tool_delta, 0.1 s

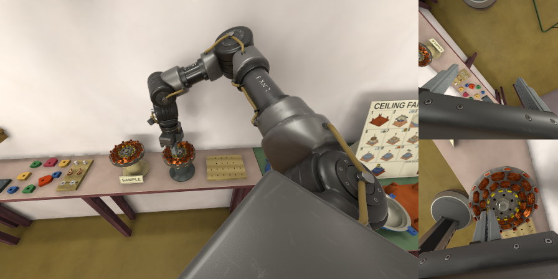R -147 503 466, 0 100 0, 20 0 98, 2. L -554 193 109, 0 100 0, -69 0 -72, 110. Base. Head -46 43. Camera 691, 0 68 73, 100 0 0

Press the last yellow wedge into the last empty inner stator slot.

R500501500500500500501 L500500500 B500500500
